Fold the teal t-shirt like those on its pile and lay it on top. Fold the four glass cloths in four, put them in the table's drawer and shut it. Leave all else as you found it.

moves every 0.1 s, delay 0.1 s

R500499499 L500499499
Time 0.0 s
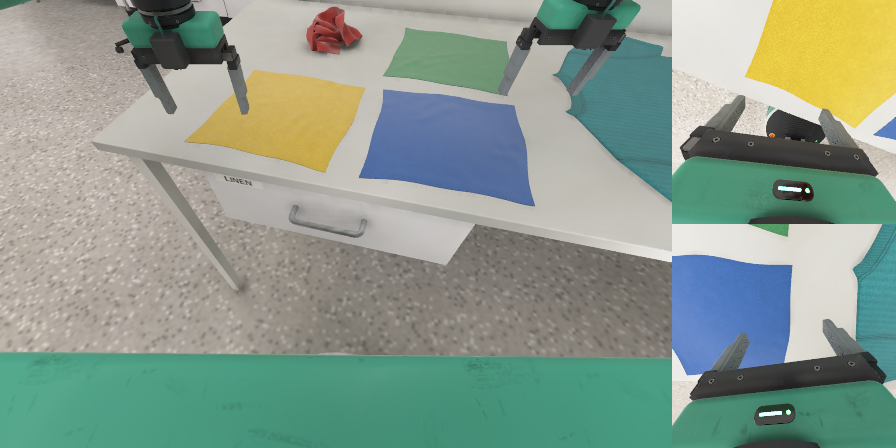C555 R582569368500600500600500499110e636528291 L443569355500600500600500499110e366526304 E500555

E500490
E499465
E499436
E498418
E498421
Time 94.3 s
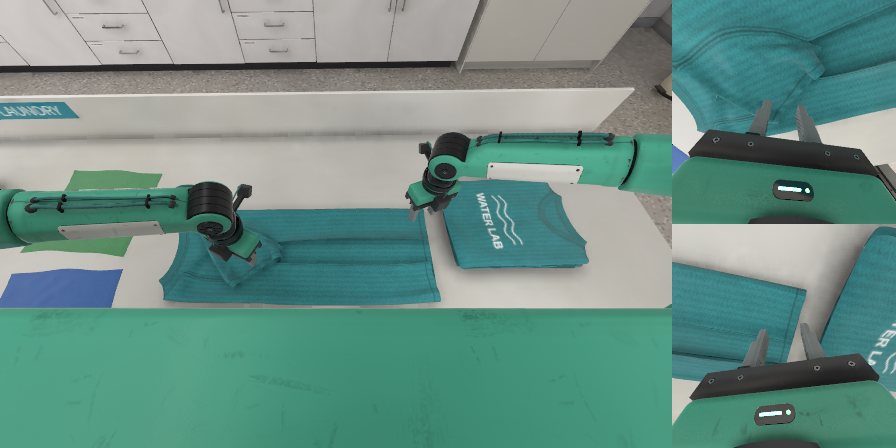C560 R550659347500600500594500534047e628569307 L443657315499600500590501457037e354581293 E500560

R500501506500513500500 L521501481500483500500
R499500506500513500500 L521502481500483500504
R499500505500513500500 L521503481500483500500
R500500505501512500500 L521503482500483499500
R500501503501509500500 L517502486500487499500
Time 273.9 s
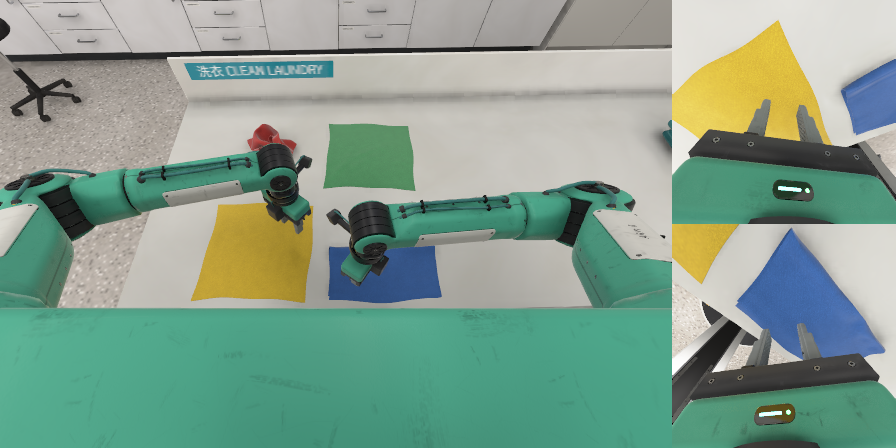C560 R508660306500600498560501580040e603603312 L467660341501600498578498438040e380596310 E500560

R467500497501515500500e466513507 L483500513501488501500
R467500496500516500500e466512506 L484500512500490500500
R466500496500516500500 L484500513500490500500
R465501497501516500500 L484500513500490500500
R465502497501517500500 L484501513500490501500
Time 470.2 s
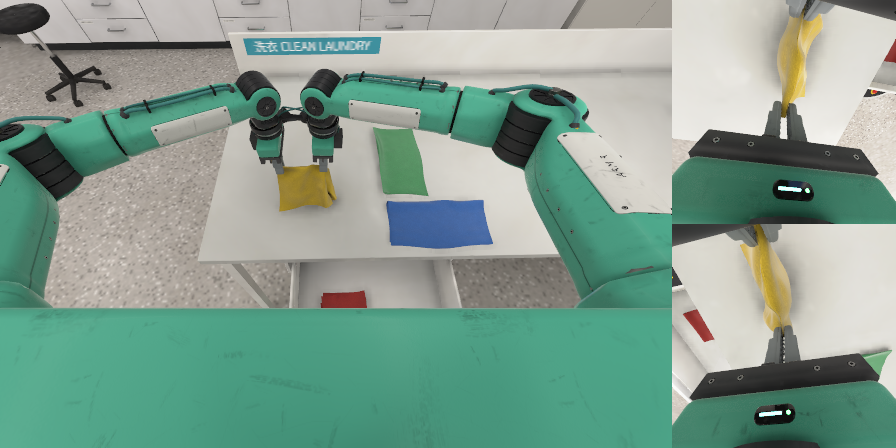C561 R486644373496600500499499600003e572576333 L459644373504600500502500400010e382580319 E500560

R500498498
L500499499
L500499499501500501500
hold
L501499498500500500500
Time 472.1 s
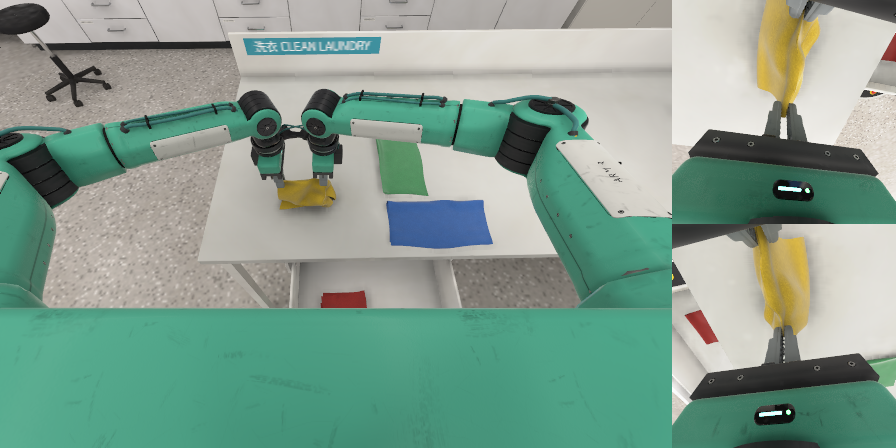C561 R486650367496600500499500600003e574579332 L459650366503600500502500400010e380582316 E500560

hold
hold
R501501504 L501501504499500500500
R500503508 L501502508497500500500
R500505512500499500500 L500505512496500500500
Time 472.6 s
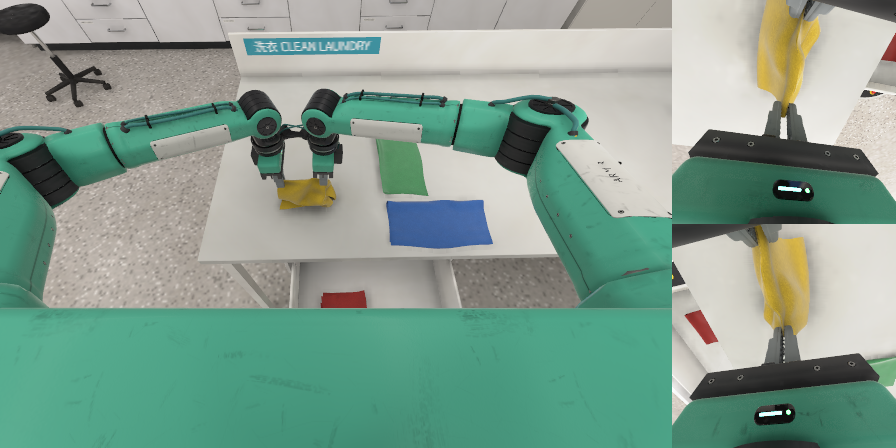C561 R486650368496600500499500600003e574579333 L459650367503600499502499400010e380582317 E500560

R500506515 L500506515495500500500
R500507515 L500507515494500500500
R501508514 L501508514494500500500
R501509514500500500500 L501509514494500500500
R500509514 L500509513493500500500
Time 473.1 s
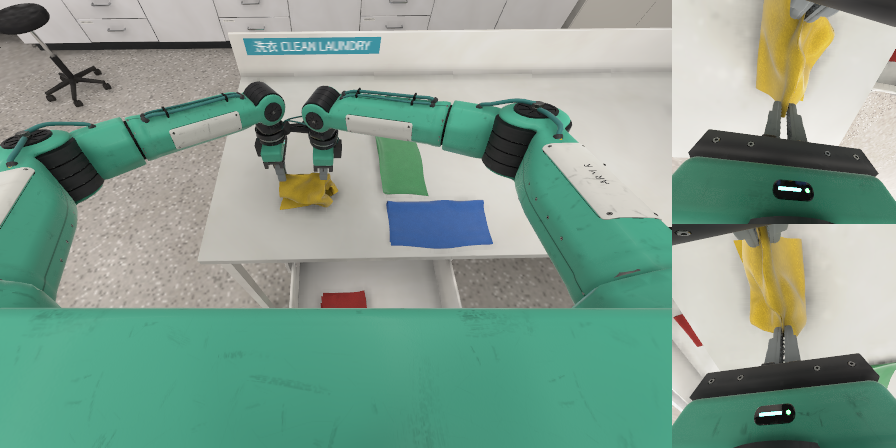C561 R485654375496600500498500600003e569581332 L459653374504599490502490401010e388584321 E500560

R500510513 L500510513493500500500
R501511513 L500510513493500500500
R501510512 L500510513492500500500
R501509511 L500510512491500500500
R501510510 L500511512490500500500
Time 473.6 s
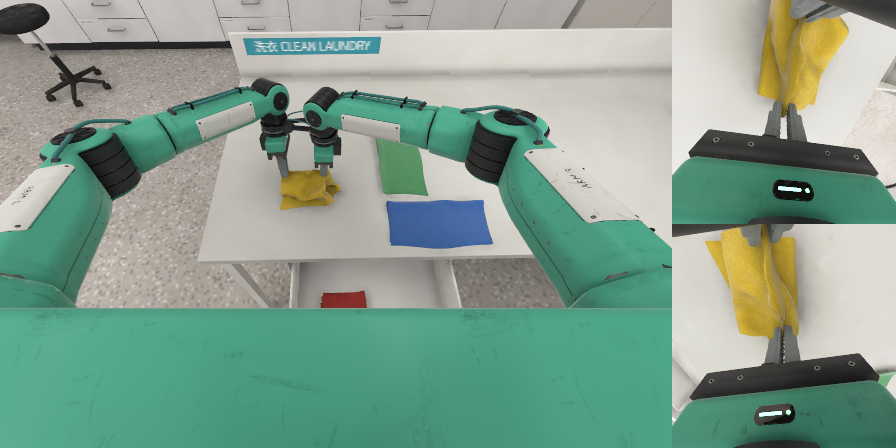C561 R485660383496600499498501600003e563584332 L459660382504597475502475403009e401587325 E500560

R500510509 L500511511490500501500
R501507507 L501508507491500501500
R501504504 L500504504494500500500
L500501501
hold
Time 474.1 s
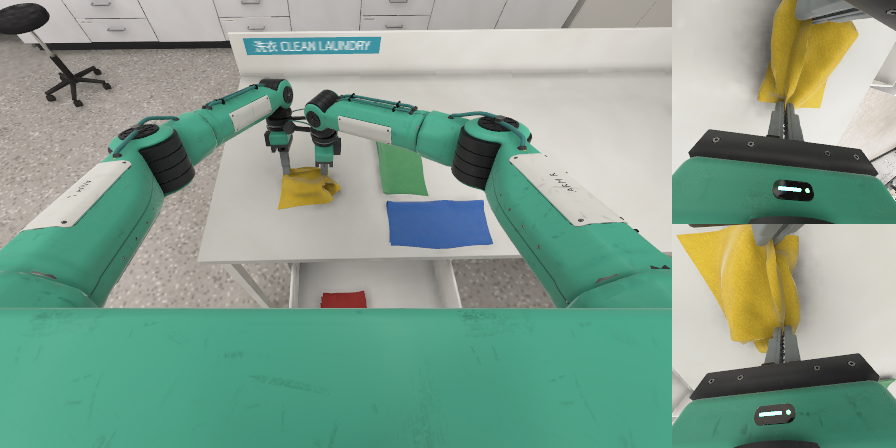C561 R485666388496600500498500600003e558586331 L459666388505590457502456410003e421589329 E500560

hold
hold
R501499500500500500515 L500499498
hold
hold
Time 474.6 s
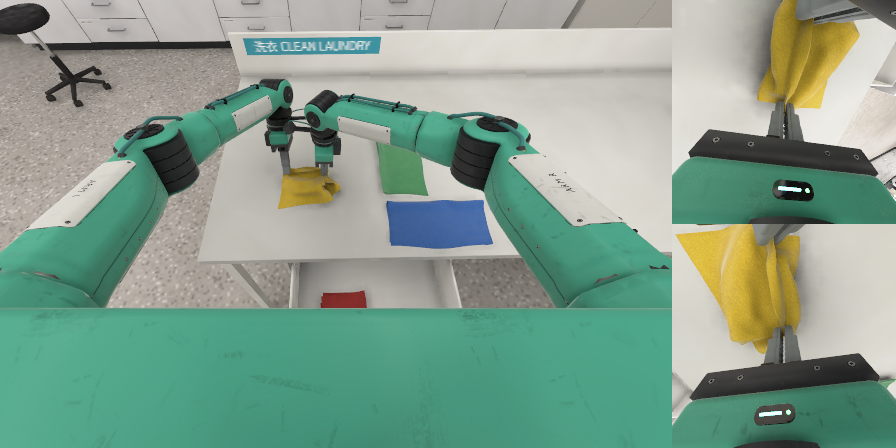C561 R485666388496600500498500600005e558586331 L459666389505590457502457410003e422589330 E500560

hold
hold
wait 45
R501499499500500500512
hold
R500499498
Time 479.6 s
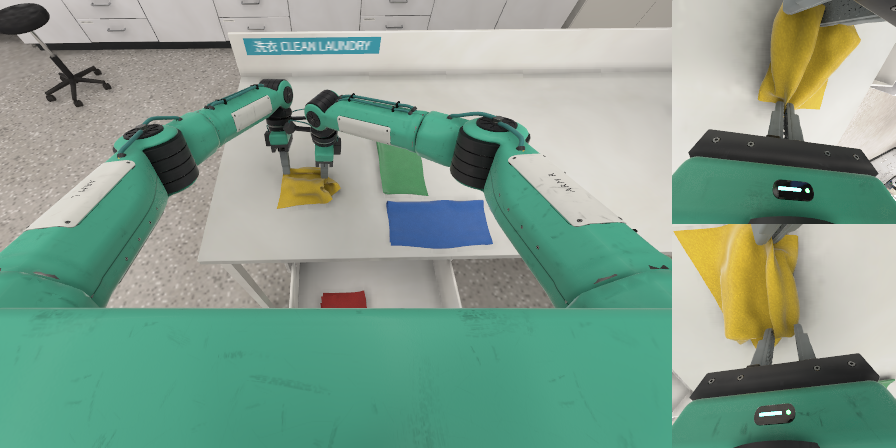C561 R485666389497600500498500600030e558586331 L459666389505590457502457410003e422589329 E500560

hold
hold
hold
R501490498
R502481498e503489504
R503477497
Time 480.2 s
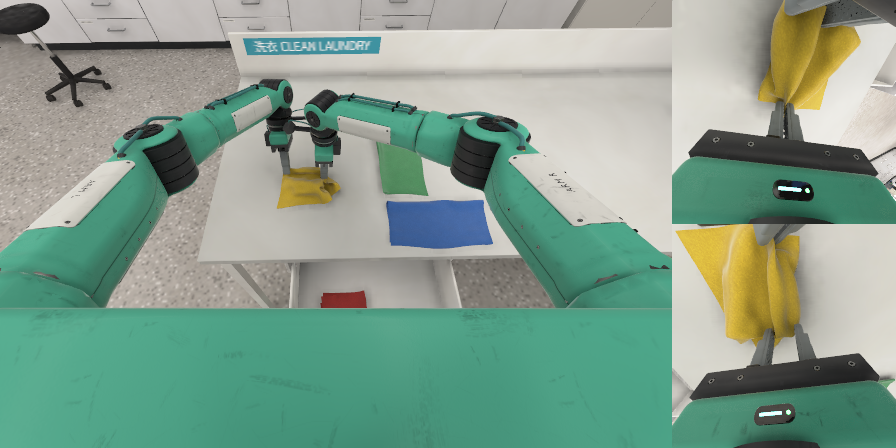C561 R485664388497600500498500600030e559586331 L459666389505590457502457410003e422589329 E500560

R502478494500501500500
R501486491501507500500
R500495489501514500503
R500499485501517500500
R500499483501517500500
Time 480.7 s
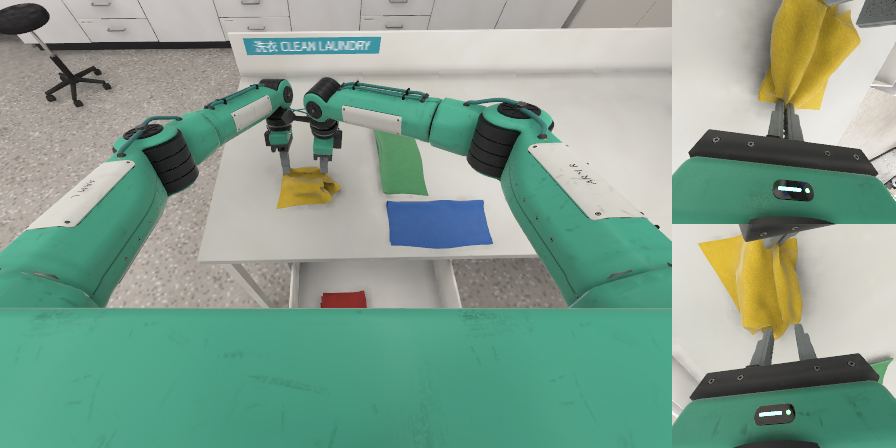C561 R486656385497600501509499600033e564581333 L459666389505590457502457410003e421589330 E500560

R499499481501517500500
R498499480502517499500e505500499
R498500479502517499500e503500500
R498499480501517500503
R498499482501517500500
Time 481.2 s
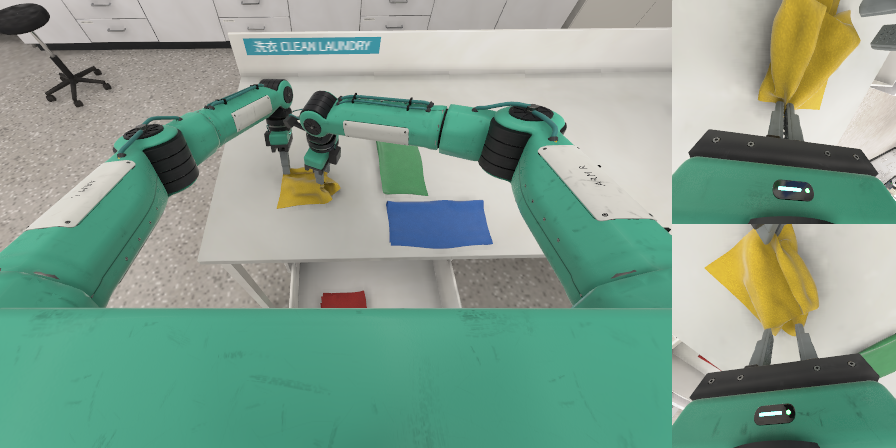C561 R485656375499600505541496591033e569582332 L459666389505590457502457410003e421589330 E500560

R497499486501517500500
R497500489501517500500
R496500492501517501500
R494500492501517501500
R493501493501517501500
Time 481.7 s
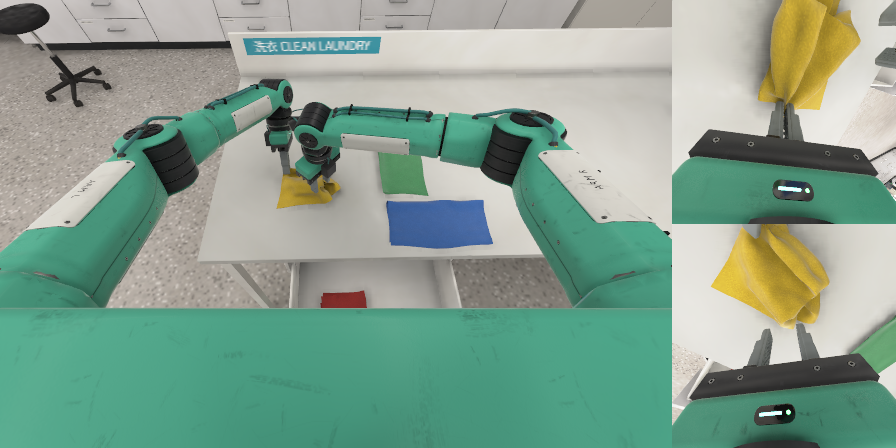C561 R483656368500600507569495572036e570584331 L459666389505590457502457410003e422589330 E500560

R490502494501517502500e493504499
R489502494501517502500
R488502495501517501500
R487503495501517501500
R486503496501517502500
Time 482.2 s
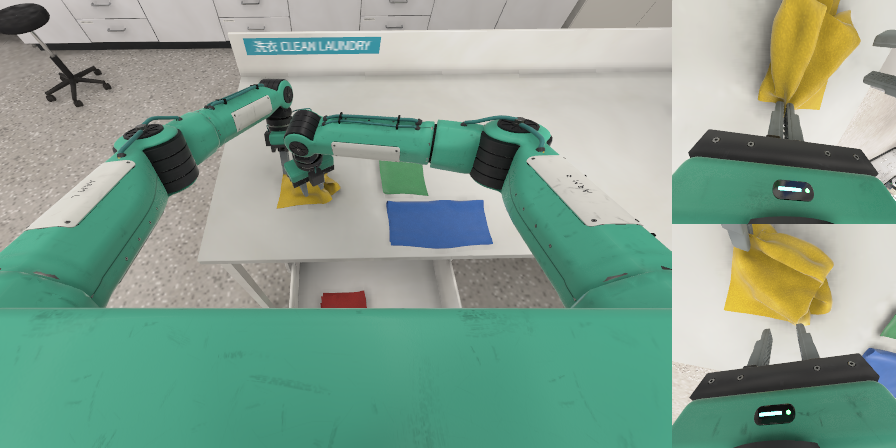C561 R478658365500600509589496546036e565587331 L459666389505590457502457410003e422589330 E500560

R485504497501516502500
R484505498501515502500
R482506498501514501500
R479509500501511501500
R478512501500509501500e473506496
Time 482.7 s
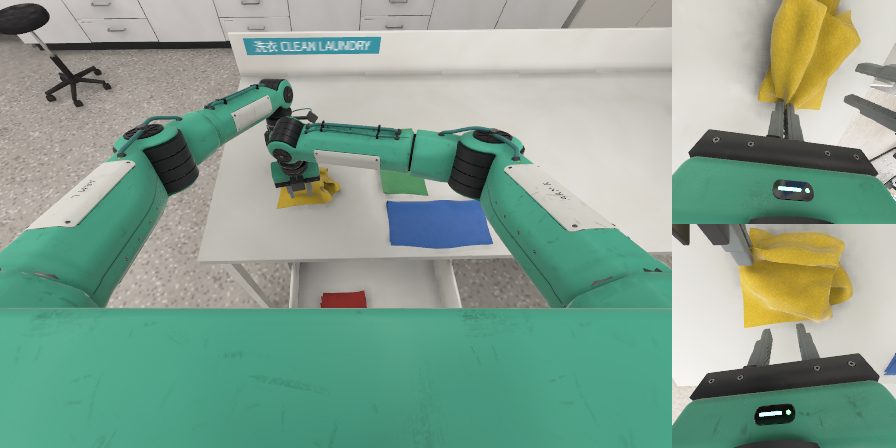C561 R470660364500599510598498519036e556592329 L459666389505590457502457410003e422589330 E500560

R482510501500507501500e477503497
R487507500501505501500
R494503499
R499500499
hold
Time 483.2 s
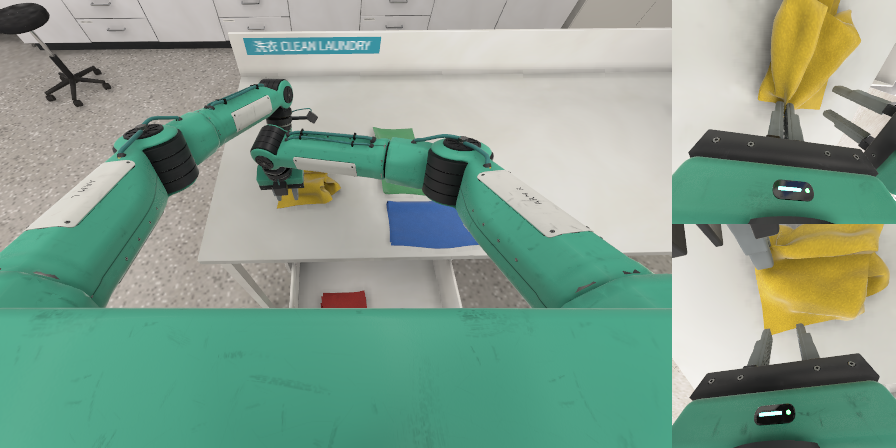C561 R460666365500599511600499505036e547594328 L459666389505590457502457410003e422589330 E500560

hold
R500503500499500500500
R499507502
R498510503499500500500
R499511503498500500500
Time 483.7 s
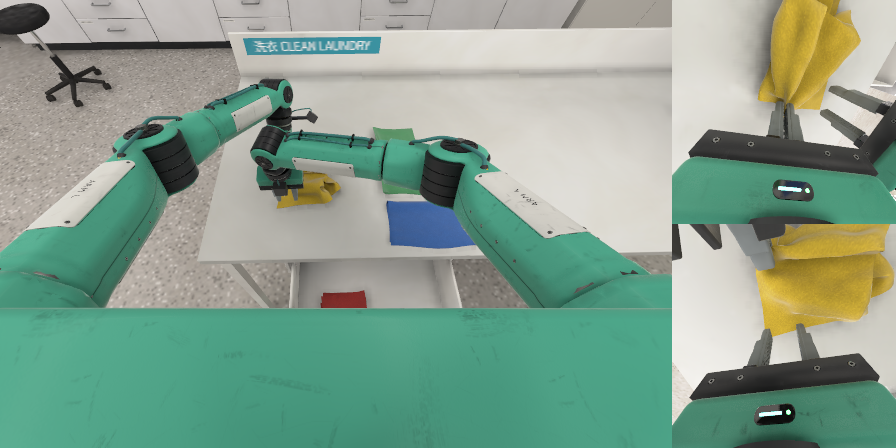C561 R459667365500600510600499505036e545595327 L459666389505590457502457410003e422589330 E500560

R499510502
R499507501499500501500
hold
R501500499500500500500
R501499499
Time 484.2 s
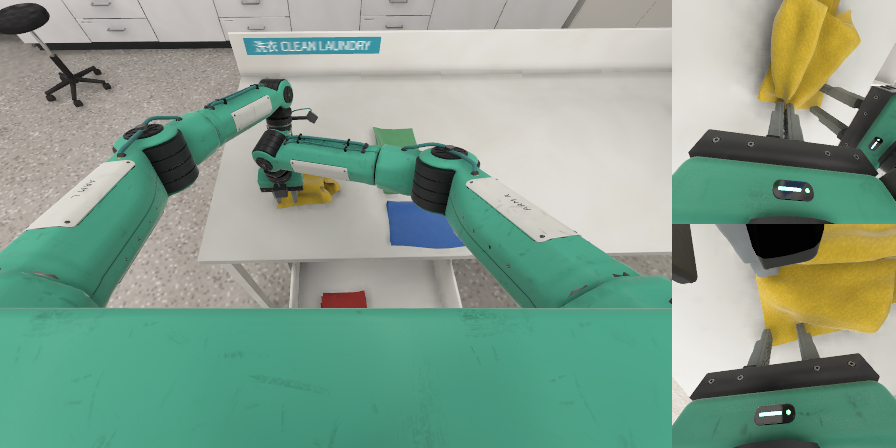C561 R458672367500600507600500505036e542597326 L459666389505590457502457410003e422589330 E500560

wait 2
R501500499
R501501499
R501502499
R501502499500500500497
hold
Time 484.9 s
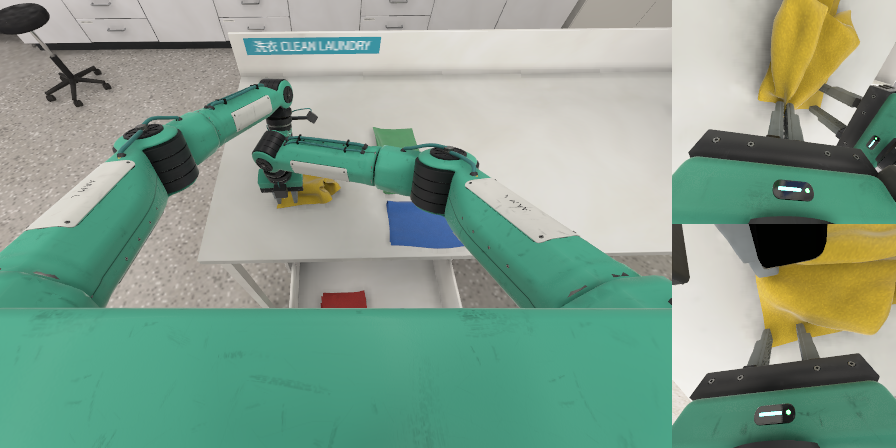C561 R458673367500600507600500505036e542597325 L459666389505590457502457410003e422589330 E500560

hold
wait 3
R501502499500500500497
R501502499500500500496
R501501499500500500509
hold
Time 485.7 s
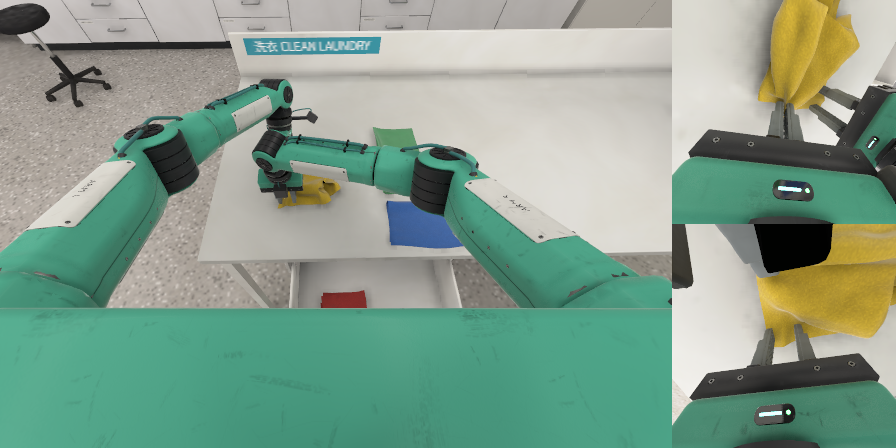C561 R458673367500600507600500505030e542597326 L459666389505590457502457410003e422589330 E500560

R501502499500500500496
hold
hold
hold
R501501499500500500496
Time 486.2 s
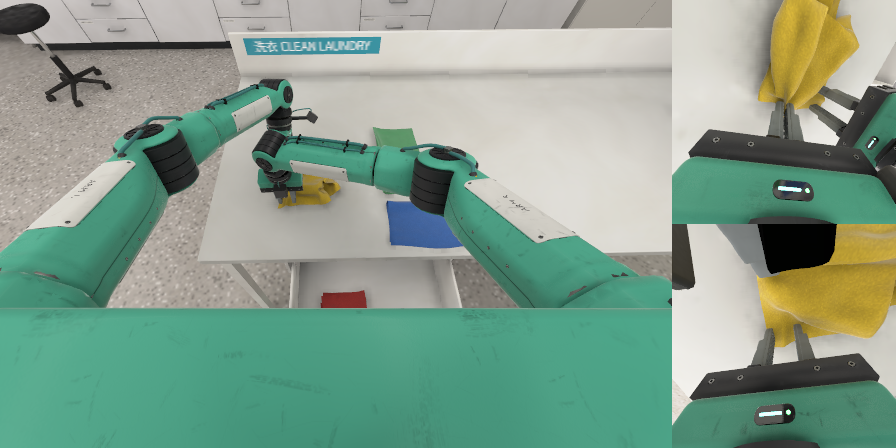C561 R458673367500600507600500506029e542597326 L459666389505590457502457410003e422589330 E500560

hold
R501502499
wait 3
R502501499501500500495
hold
R501502499
hold
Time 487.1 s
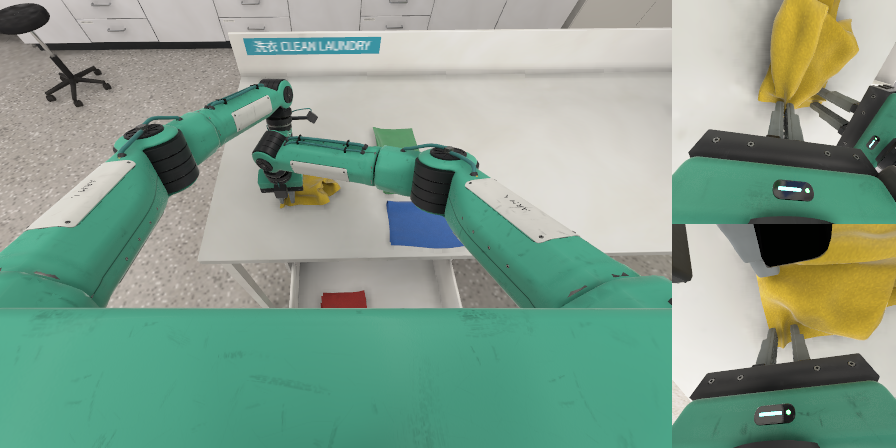C561 R458673367500600507600500506020e542597326 L459666389505590457502457410003e422589330 E500560

R501502499500501500496
hold
R501502499500500500500
hold
R501501499500500500496
hold
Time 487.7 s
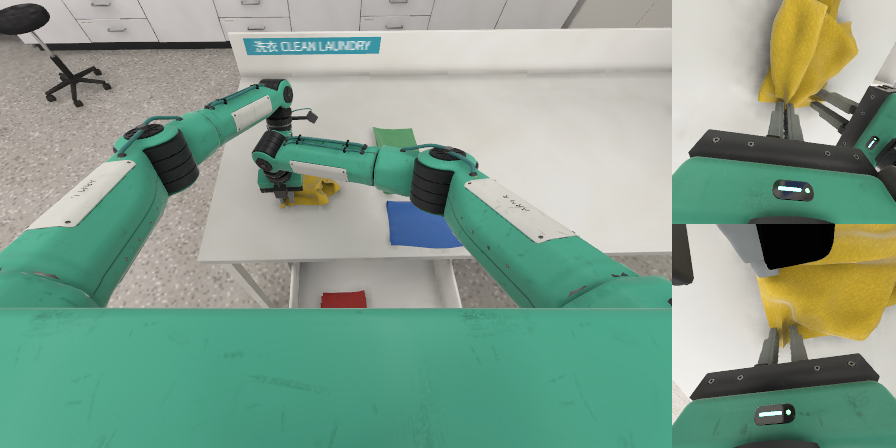C561 R458673367500600507600500505016e542597326 L459666389505590457502457410003e422589330 E500560

R501502499
hold
R501502499500500500497
hold
hold
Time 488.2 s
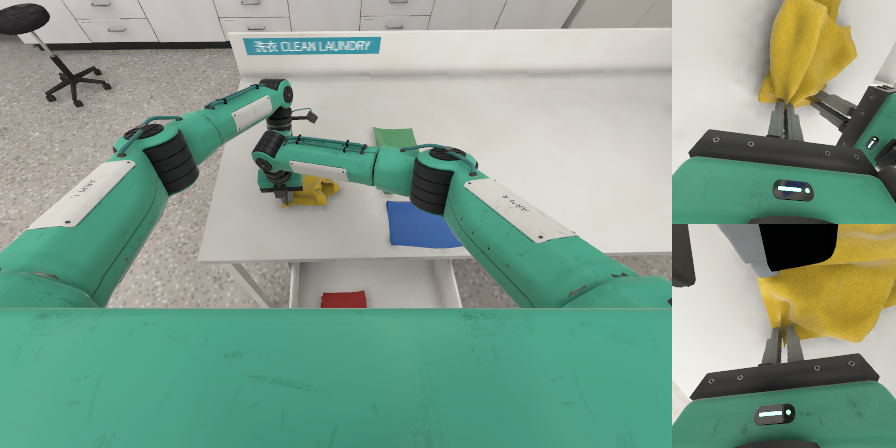C561 R458673367500600507600500506009e542597326 L459666389505590457502457410003e422589330 E500560

R501501499
R501501499500500500497
R501502499
R502502499500500500504
hold
R501501499500501500495
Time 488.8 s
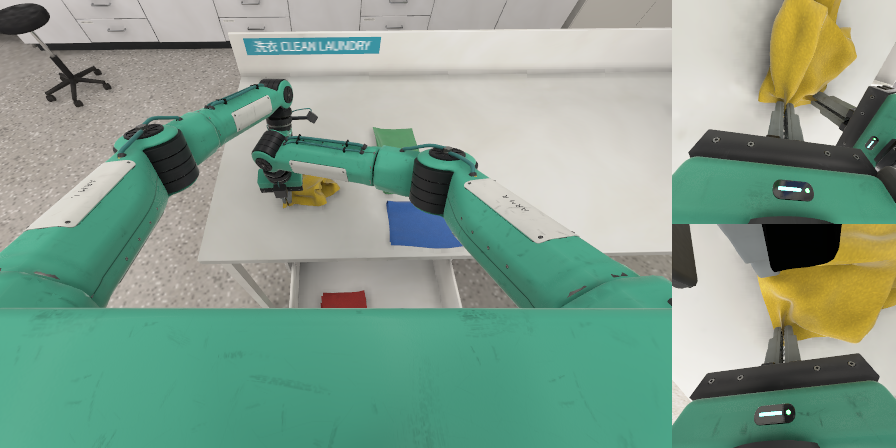C561 R458673367500600507600499506004e542597326 L459666389505590457502457410003e422589330 E500560

R501502499
hold
hold
hold
hold
R501494498502500500500 L501491498
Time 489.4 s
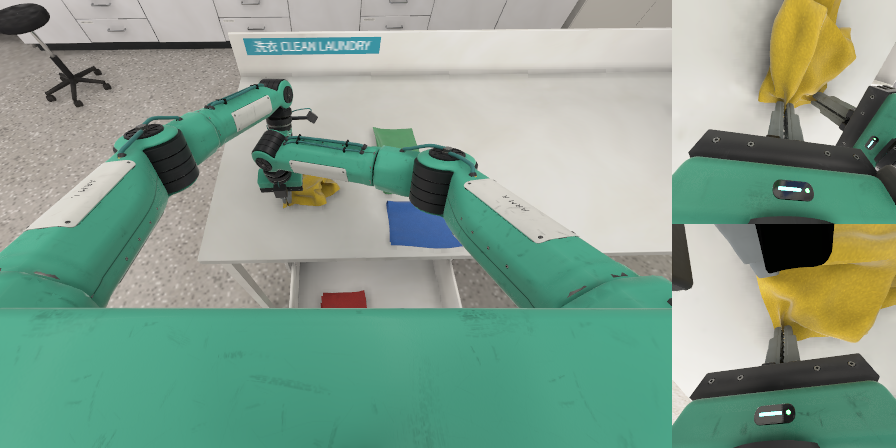C561 R458673367500600507600500505003e541597325 L459666389505590457502457410003e422589330 E500560

R502485497503501501500 L501483498
R502474496503501501500 L501475498
R502468494503502500500 L502471498e494486504
R503467495504502500500 L503469498e496485505
R505469497503501500500 L503470498e497486504
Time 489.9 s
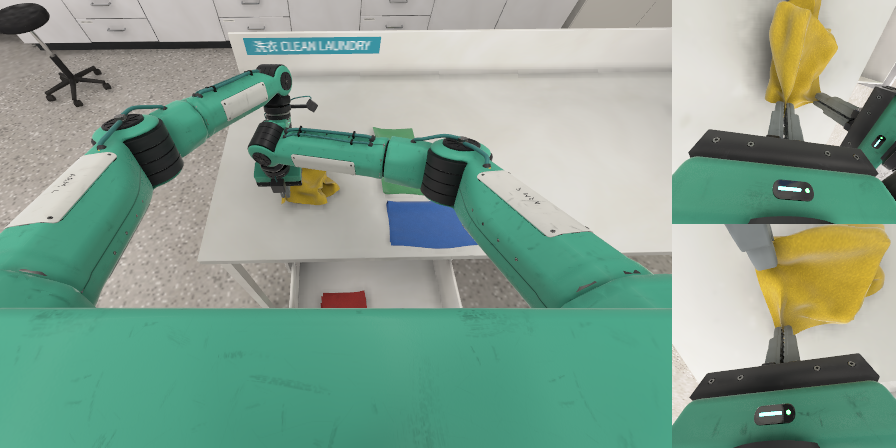C561 R459662365500599512600500503003e546594328 L460655389504590457502457410003e417585330 E500560

R507470498 L507471498501500501500
R511470499 L510471499
R515471498e516486506 L515471499501501501500
R519472499e519485506 L519472499502501501500
R521472499 L521472499
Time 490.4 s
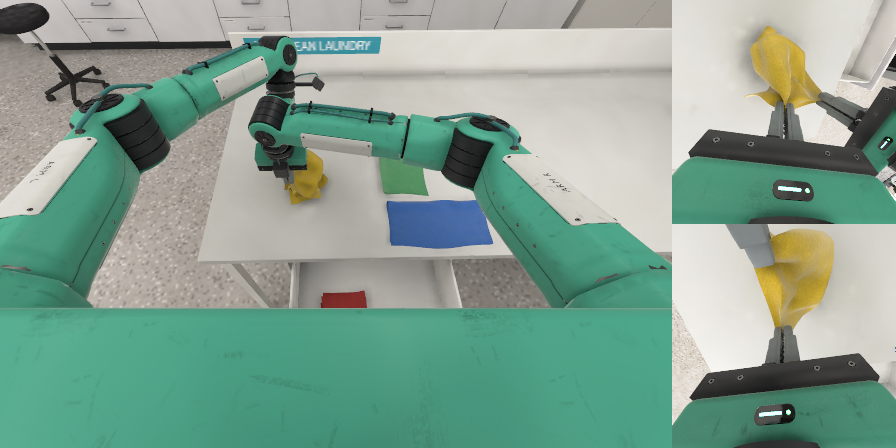C561 R465645365500599514600500502003e554586331 L465639389503591459501459409003e414577332 E500560

R522472499 L522473499501500501500
R523473498 L522473499502500501500
R524474498 L523474499502501501500
R523474499 L522474500
R522475499 L522475500501500501500
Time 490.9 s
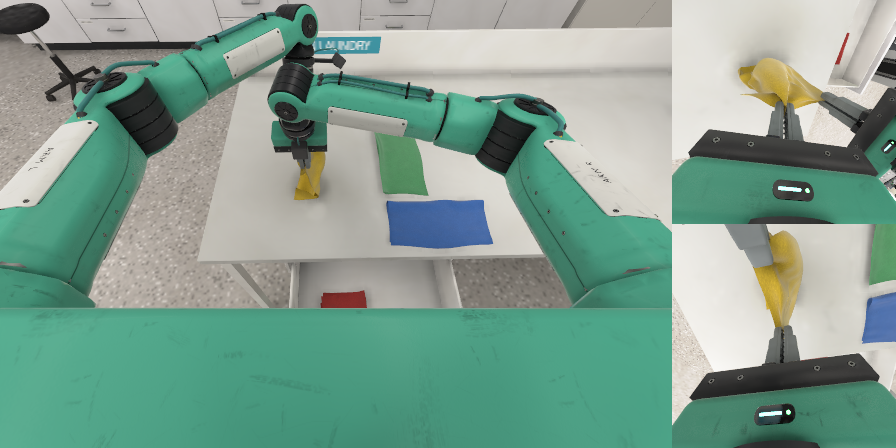C561 R477631365499599514600500502003e567579333 L477625389501592461501461408003e420571334 E500560

R522476498e520487500 L522475500e522484504
R522476498e519486500 L522475499
R522476498 L522475499
R522477498 L522476499
R524477499500500500500 L523476500
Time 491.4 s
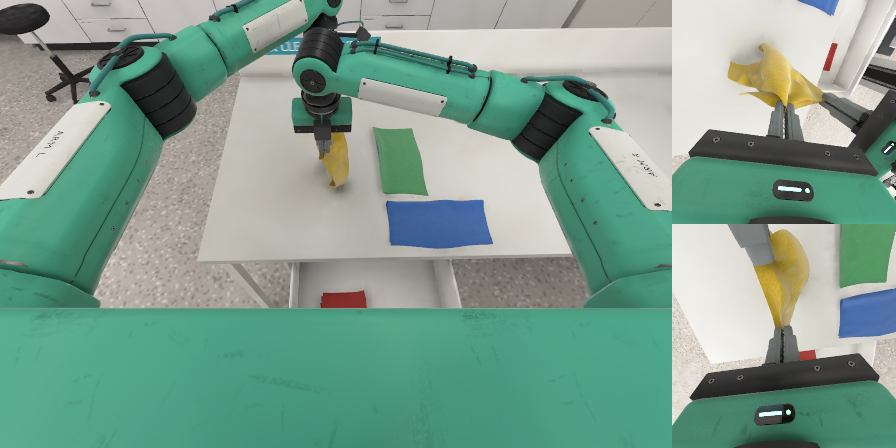C561 R489617365499599514600500502003e578573333 L489611389500592462502462408003e429563336 E500560

R525477498 L524477500
R525477498 L525477500
R524479498 L523478499
R519484498 L518483499
R512490498 L512488499
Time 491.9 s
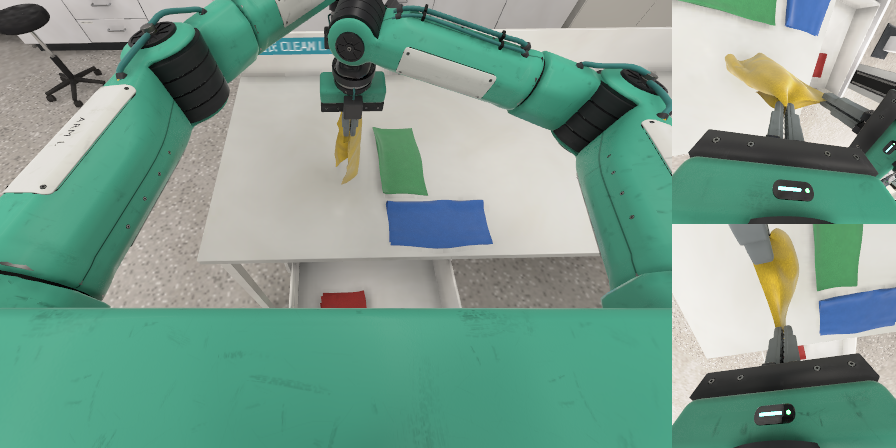C561 R502605365499599515600501502003e590567330 L502599389500592462502462408004e444556336 E500560

R505494499 L505494499
hold
hold
hold
R499500498
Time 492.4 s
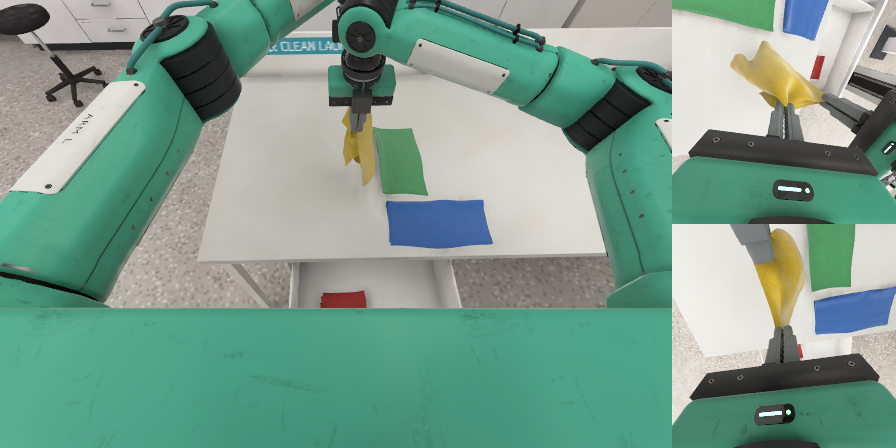C561 R505604365500599514600500502003e593566329 L505597389500592462502462408004e449554335 E500560

hold
hold
hold
hold
hold
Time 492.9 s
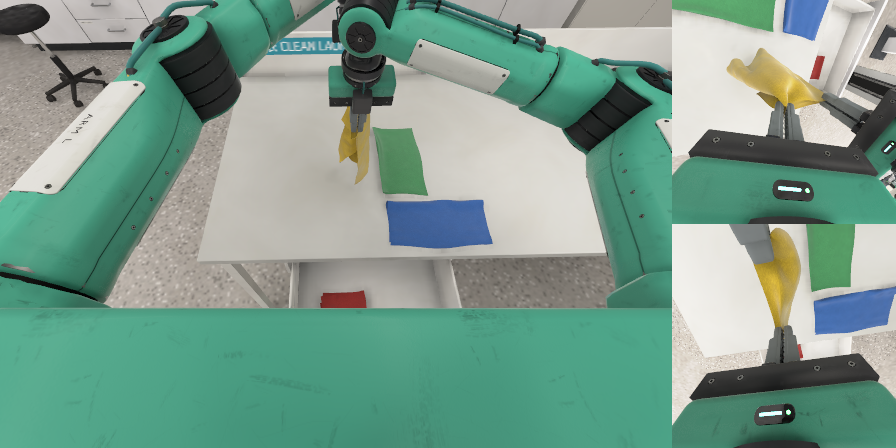C561 R505604365499599515600500502003e593566329 L505597389500592462502462408004e449554335 E500560

hold
hold
hold
hold
hold
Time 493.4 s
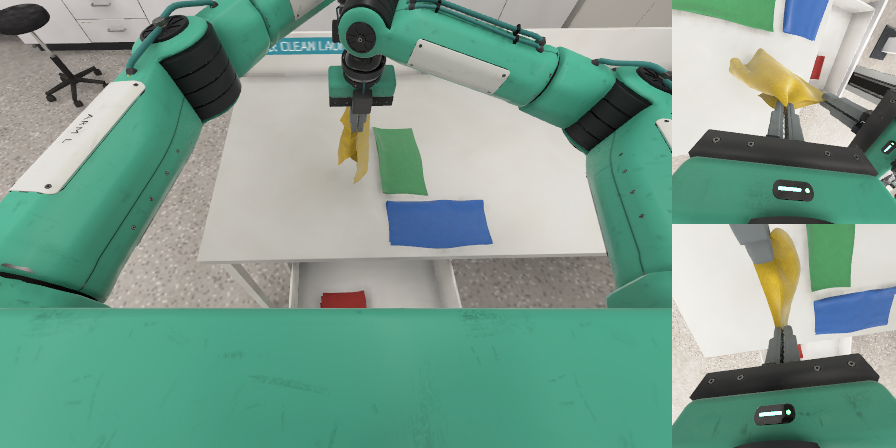C561 R505604365499599515600500502003e593566329 L505597389500592462502462408004e449554335 E500560

hold
hold
hold
hold
hold
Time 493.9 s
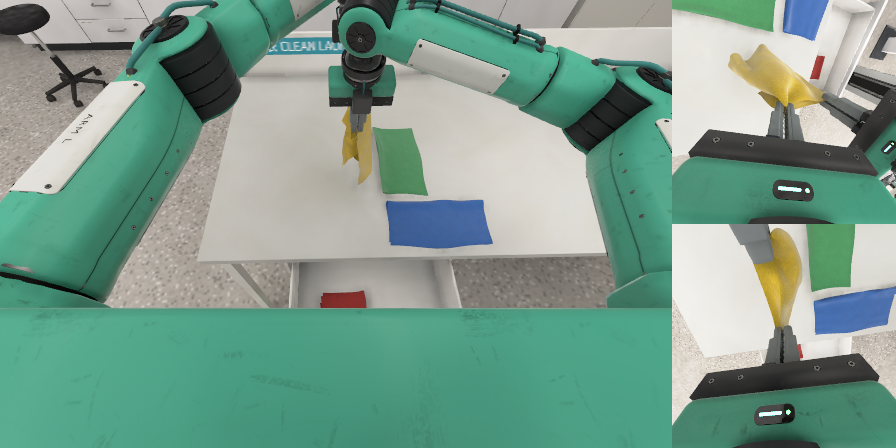C561 R505604365499599515600500502003e593566329 L505597389500592462502462408004e449554335 E500560

hold
hold
hold
hold
hold
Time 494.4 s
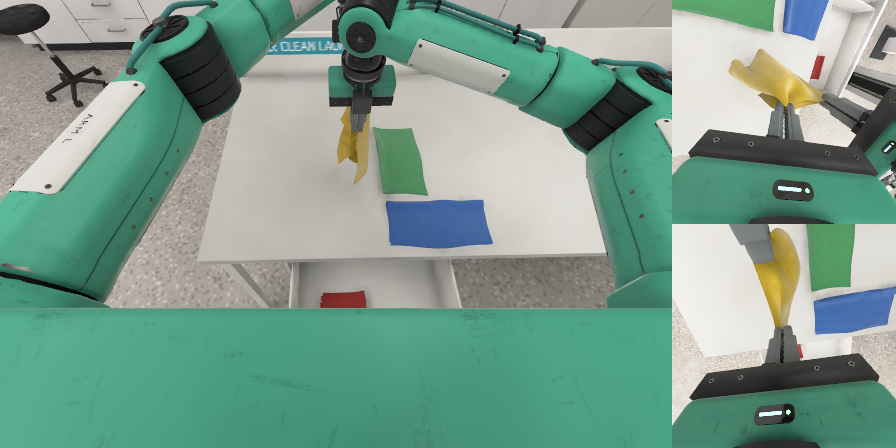C561 R505604365499599515600500502003e593566329 L505597389500592462502462408004e449554335 E500560

hold
hold
hold
hold
hold
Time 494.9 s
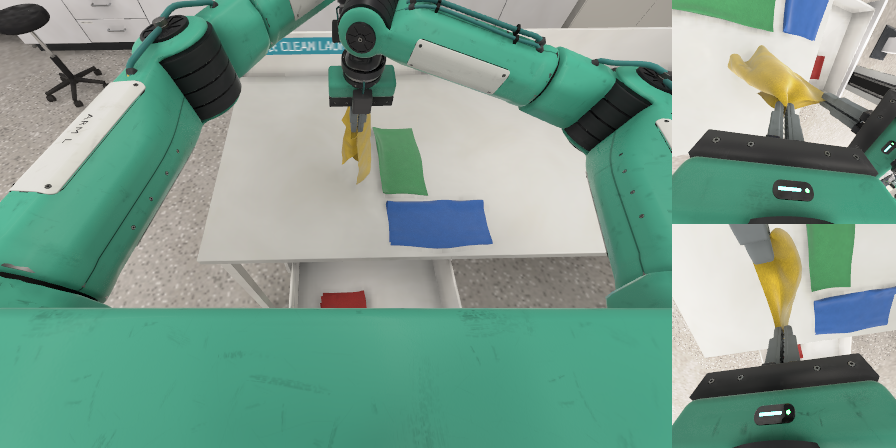C561 R505604365499599515600500502003e593566329 L505597389500592462502462408004e449554335 E500560

hold
hold
hold
hold
R493503500 L493504499
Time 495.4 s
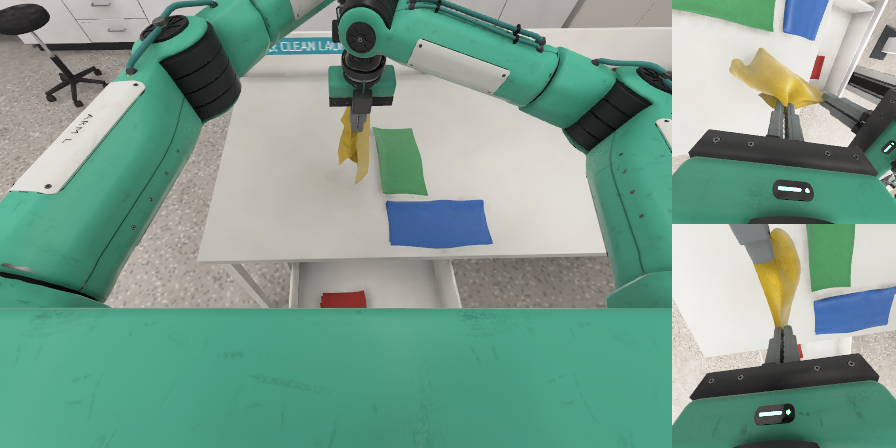C561 R505604365499599515600500502003e593566329 L505597389500592462502462408004e449554335 E500560

R487507501 L487510499
R481511502499501500500e484504505 L480515499501500499500
R477514502e480503506 L476518499
R475515501e477506506 L475519498
R476515500 L477519498501500500500e479509500
